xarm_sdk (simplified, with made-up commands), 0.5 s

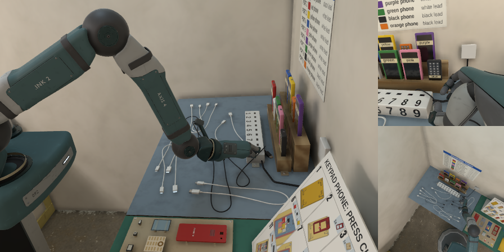R 615 340 62, 26 69 -68, 97 -21 15, 10, tips 18 29 107, 18 65 108, 6 43 75. Base. Camera 619 -487 606, -19 87 -46, 98 15 -11
arm.set_servo_cartesian([615.0, 340.1, 61.5, 167.3, -45.8, 87.0])
arm.set_gripper_position(89)
arm.move_thumb(18.0, 29.0, 106.9)
arm.move_index(18.0, 64.6, 108.0)
arm.move_middle(6.2, 43.4, 74.5)
base.move(0.0, 0.0, 0.0)

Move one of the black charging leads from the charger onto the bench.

arm.set_servo_cartesian([615.9, 333.1, 59.2, 180.2, -54.9, 70.0])
arm.set_gripper_position(87)
arm.move_thumb(18.0, 28.8, 106.9)
arm.move_index(17.9, 64.7, 108.1)
arm.move_middle(6.2, 43.6, 74.1)
